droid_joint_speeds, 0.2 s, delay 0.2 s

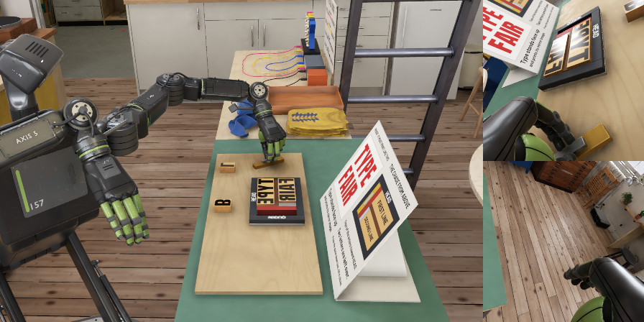R joints 119 14 -83 103 83 -97 88, 423 29 265, 0 0 -100, 100 0 0, 96, tips 15 -12 123, 21 106 124, 4 106 125, -13 107 122, -28 104 102. L joints 84 124 -97 66 136 -72 -82, 110 711 38, 1 -1 -100, -97 24 -1, 7, tips 15 -36 123, 23 -58 125, 6 -58 124, -9 -41 61, -21 -40 54. Torso joints 287. Base. Camera 1197 -317 828, -68 56 -47, 65 76 -3

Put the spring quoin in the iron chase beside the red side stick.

[0.00, 0.02, 0.00, 0.02, 0.00, 0.00, 0.00, 0.00, 0.000, 0.000, 0.000, 0.000, 0.000, 0.000, 0.000, 0.000, 0.000, 0.000, 0.000, 0.000, 0.000, 0.000, 0.000, -0.23, 0.08, 0.44, 0.12, -0.05, -0.17, 0.23, 1.00, 0.000, 0.000, 0.000, 0.000, 0.000, 0.000, 0.000, 0.000, 0.000, -0.005, -0.005, -0.008, 0.000, -0.001, -0.005, 0.000, 0.000, 0.000, 0.00]
